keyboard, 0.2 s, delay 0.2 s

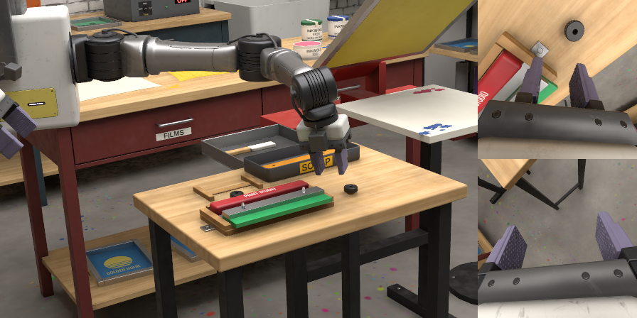R -435 410 1430, 63 77 5, -2 9 -100, 94. L 158 534 1533, 18 98 12, 91 -12 -41, 38. Camera 608, -2 32 95, 100 6 0

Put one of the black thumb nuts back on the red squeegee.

L> d10 f13 w6 k2 q3 j2
